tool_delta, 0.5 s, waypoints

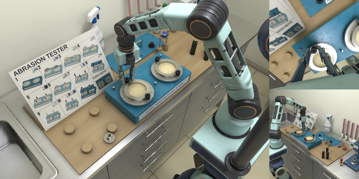R -24 862 799, 1 100 0, 90 -1 44, 33. Base. Camera 1002, 1 76 65, 100 -1 0

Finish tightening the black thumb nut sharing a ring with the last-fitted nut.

R500500500500500374500 B500500500
